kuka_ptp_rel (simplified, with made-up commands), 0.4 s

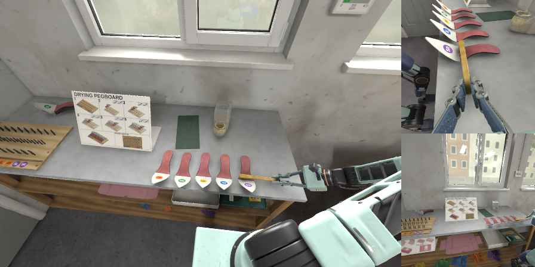R joints 64 67 15 94 26 60 10, 378 -181 31, 17 77 -62, 97 -2 24, 13. Torso joints 405. Base. Head 6 49. Camera -2 143 759, 66 7 -75, 10 -99 0

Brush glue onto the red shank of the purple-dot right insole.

PTP_REL {A1 0.01, A2 0.36, A3 -0.41, A4 -0.94, A5 -0.20, A6 0.46, A7 -0.07}
GRIP(9.3)
